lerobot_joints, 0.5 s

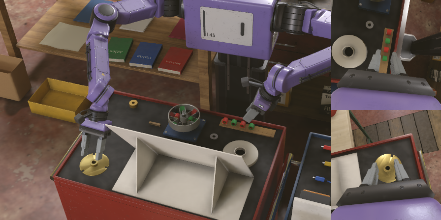R joints 106 38 60 70 72 56 26, 730 -292 55, 56 -4 -83, -7 -100 0, 45. L joints 122 67 57 123 99 71 -67, 423 166 73, 0 -47 -88, -100 3 -1, 30. Torso joints 788. Base. Camera 1761 472 1403, -66 -31 -69, -35 93 -8
{"right_j1.pos": 106.1, "right_j2.pos": 38.3, "right_j3.pos": 60.1, "right_j4.pos": 70.2, "right_j5.pos": 71.9, "right_j6.pos": 56.1, "right_j7.pos": 26.1, "right_grip.pos": 48, "left_j1.pos": 122.1, "left_j2.pos": 67.1, "left_j3.pos": 57.5, "left_j4.pos": 122.5, "left_j5.pos": 98.9, "left_j6.pos": 71.5, "left_j7.pos": -66.7, "left_grip.pos": 32, "t1.pos": 788.2, "forward.pos": 0.0, "left.pos": 0.0, "turn_left.pos": 0.0}

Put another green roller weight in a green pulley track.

{"right_j1.pos": 106.1, "right_j2.pos": 38.3, "right_j3.pos": 60.1, "right_j4.pos": 70.2, "right_j5.pos": 71.8, "right_j6.pos": 56.1, "right_j7.pos": 26.1, "right_grip.pos": 48, "left_j1.pos": 122.2, "left_j2.pos": 67.5, "left_j3.pos": 56.9, "left_j4.pos": 122.7, "left_j5.pos": 98.2, "left_j6.pos": 71.8, "left_j7.pos": -67.1, "left_grip.pos": 32, "t1.pos": 788.2, "forward.pos": 0.1, "left.pos": 0.0, "turn_left.pos": 0.0}
